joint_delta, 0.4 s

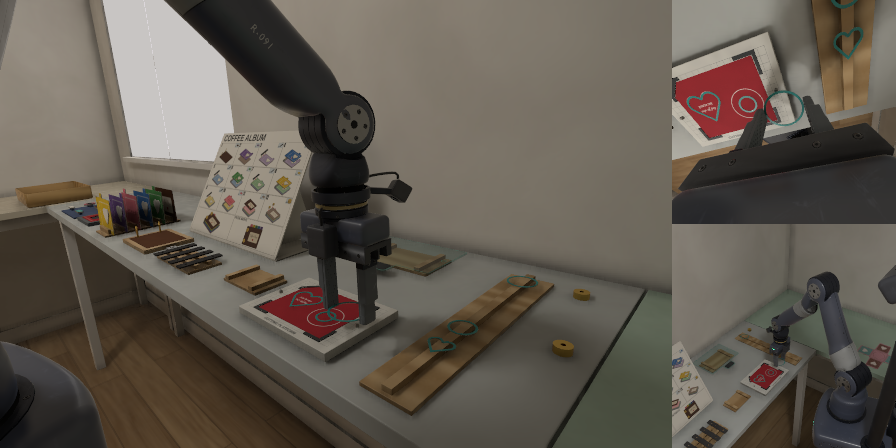R joints 29 37 99 -1 44 -14, 415 -203 55, 0 -1 -100, -26 -96 1, 55. Torso joints 478. Base. Camera 18 -438 284, 82 51 -25, 51 -86 -6

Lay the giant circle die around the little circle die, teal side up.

R421518504503478576497 B500500500
